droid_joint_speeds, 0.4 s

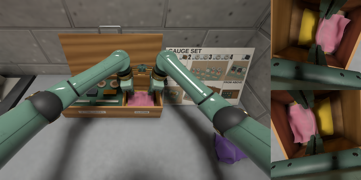R joints 52 10 -44 72 84 -115 -12, 539 -76 93, 4 20 -98, 100 -2 4, 4. L joints 62 8 -62 65 88 -101 -12, 542 16 93, 5 -21 -98, -100 1 -5, 4. Torso joints 390. Base. Head 0 50. Camera 126 0 602, 64 0 -77, 0 -100 0

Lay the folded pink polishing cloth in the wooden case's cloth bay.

[0.06, -0.11, 0.01, -0.39, -0.18, 0.27, -0.33, 0.95, 0.03, -0.16, 0.03, -0.45, -0.12, 0.22, -0.34, 0.95, 0.000, 0.000, 0.000, 0.000, 0.00, 0.00]
